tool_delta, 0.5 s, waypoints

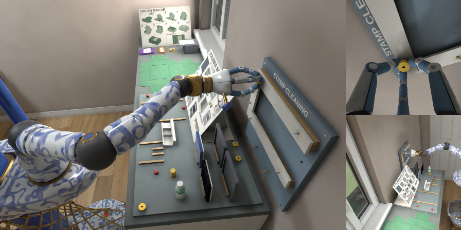R 255 404 603, 100 -1 8, -6 62 78, 23, tips 0 -18 146, 17 11 147, -18 10 147. Base. Camera 801, -3 67 74, 100 4 0

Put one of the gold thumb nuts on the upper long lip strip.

R501502500499500378511t500492500i504502500m497503500 B500500500
